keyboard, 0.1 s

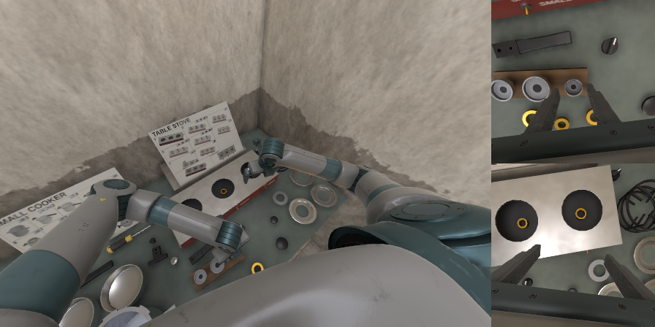R 64 652 435, -9 96 25, 94 0 35, 128. L -50 770 131, 0 100 0, 78 0 62, 54. Base. Camera 852, 0 78 62, 100 0 0

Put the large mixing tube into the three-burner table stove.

L> f5
